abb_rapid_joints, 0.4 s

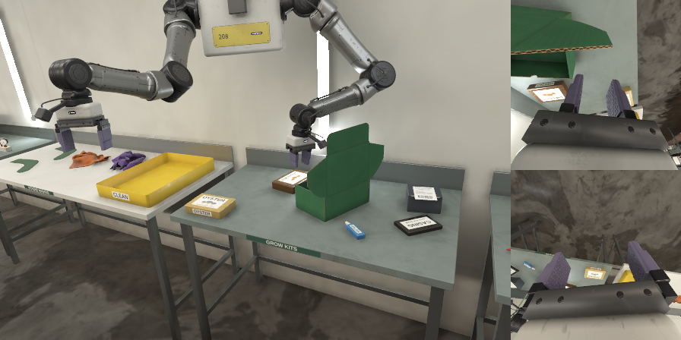R joints 52 -10 35 66 -32 -103 -28, 652 -316 485, 7 0 -100, 2 -100 0, 94. L joints 0 46 -58 120 27 -75 98, 210 197 259, -2 -10 -100, 60 -79 6, 40. Torso joints 742. Base. Camera 1422 249 710, -92 -17 -36, -14 99 -9
T_ROB_R: MoveAbsJ [51.9,-10.2,34.9,65.7,-32.4,-103.0,-28.0], vmax, fine, tool0;
T_ROB_R: g_MoveTo 94.0;
T_ROB_L: MoveAbsJ [-0.3,45.9,-57.7,119.6,26.6,-74.9,98.1], vmax, fine, tool0;
T_ROB_L: g_MoveTo 39.8;
Set_torso [742.3];
Set_base [0.0,0.0,0.0];

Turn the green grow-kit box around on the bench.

T_ROB_R: MoveAbsJ [49.3,-10.6,35.3,72.1,-32.0,-105.1,-30.4], vmax, fine, tool0;
T_ROB_L: MoveAbsJ [-9.0,42.8,-61.4,107.3,10.5,-65.5,106.4], vmax, fine, tool0;
Set_base [0.0,0.1,0.0];
